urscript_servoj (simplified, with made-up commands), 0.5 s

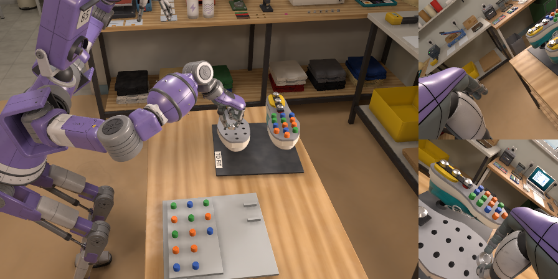R joints 136 40 -83 84 72 -79 43, 658 -182 189, 0 0 -100, 100 1 0, 9, tips 15 30 124, 15 63 125, 7 45 62, -10 43 56. L joints 159 70 -67 105 95 -110 35, 421 330 358, 0 0 -100, -100 0 0, 96, tips 15 12 123, 21 -106 124, 4 -106 125, -13 -107 122. Torso joints 299. Base. Camera 494 -1205 911, 7 79 -60, 100 -10 -1
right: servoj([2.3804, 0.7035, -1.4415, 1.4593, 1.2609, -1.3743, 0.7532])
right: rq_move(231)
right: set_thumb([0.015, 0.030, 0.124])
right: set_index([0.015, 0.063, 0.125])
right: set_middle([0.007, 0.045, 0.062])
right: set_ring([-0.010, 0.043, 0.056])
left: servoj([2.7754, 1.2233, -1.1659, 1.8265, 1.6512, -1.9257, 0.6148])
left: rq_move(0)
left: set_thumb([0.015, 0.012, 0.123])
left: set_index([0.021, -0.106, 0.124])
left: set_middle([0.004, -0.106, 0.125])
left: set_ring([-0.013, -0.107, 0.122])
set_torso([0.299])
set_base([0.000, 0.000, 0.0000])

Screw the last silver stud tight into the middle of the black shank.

right: servoj([2.3772, 0.4250, -1.4317, 1.2716, 1.3322, -1.2974, 0.6039])
right: rq_move(255)
right: set_thumb([0.016, 0.044, 0.121])
right: set_index([0.017, 0.050, 0.121])
left: servoj([2.7686, 1.2303, -1.1682, 1.8352, 1.6516, -1.9188, 0.6165])
set_torso([0.302])
set_base([0.000, 0.000, -0.0001])
